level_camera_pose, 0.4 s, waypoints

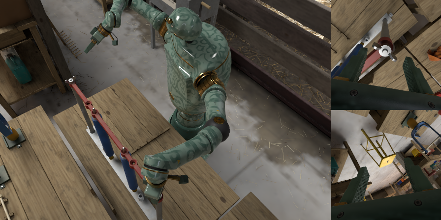R -401 912 1069, -70 68 -24, -5 -39 -92, 60. L -20 906 303, 2 100 -1, -32 0 -95, 61. Base. Camera 1443, 0 81 59, 100 -1 0
R400728517430568476495461408060 L495726326502600499468500405061 B500500500

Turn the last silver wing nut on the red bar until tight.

R399728517 L495727326501600499551499414061
